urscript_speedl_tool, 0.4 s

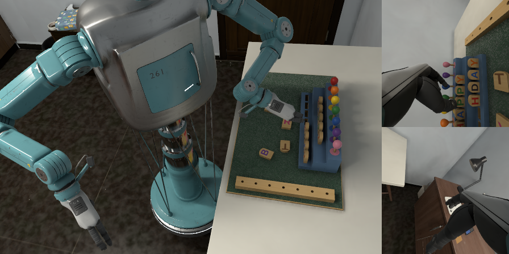R -364 850 355, 0 100 0, 53 0 -85, 96, tips 15 -12 123, 21 106 124, 4 106 125. L 264 926 762, 59 74 32, -64 20 74, 25, tips 15 -19 124, 15 -74 125, 6 -44 74. Camera 1086, -9 77 63, 99 12 0

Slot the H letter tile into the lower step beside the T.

speedl(in_tool([0.000, 0.000, 0.000, 0.00, 0.00, 0.00]), a=5) # right
rq_move(0) # right
set_thumb([0.000, 0.000, 0.000]) # right
set_index([0.000, 0.000, 0.000]) # right
set_middle([0.000, 0.000, 0.000]) # right
speedl(in_tool([0.089, -0.004, 0.008, -0.79, 0.06, -0.67]), a=5) # left
rq_move(189) # left
set_thumb([0.000, 0.000, 0.000]) # left
set_index([0.000, 0.000, 0.000]) # left
set_middle([0.000, 0.000, 0.000]) # left
